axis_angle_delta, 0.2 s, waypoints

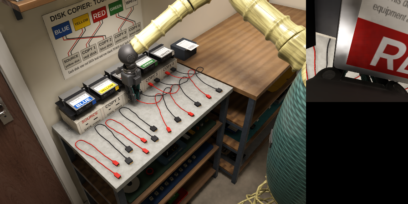R 798 -251 52, 1 0 -100, -42 -91 -1, 14. Camera 310 626 861, 31 -69 -65, -93 -35 -7

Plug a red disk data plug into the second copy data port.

position: 0.0 0.1 0.0; rotation: 0.51 0.85 0.11 0.2; gripper: 2.4
